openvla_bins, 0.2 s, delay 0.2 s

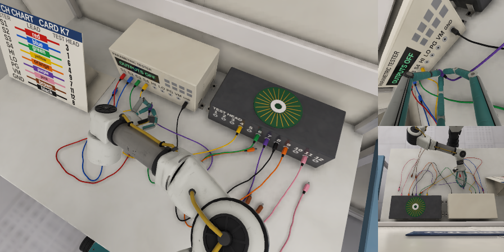R -146 -65 777, 20 -40 90, -14 89 43, 8, tips 0 -7 198, 12 6 199, -9 5 199. Base. Camera 724, 0 -45 -89

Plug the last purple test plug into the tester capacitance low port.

128 129 129 130 136 145 0 128 128 128 128 128 128 128 128 128 128 128 128
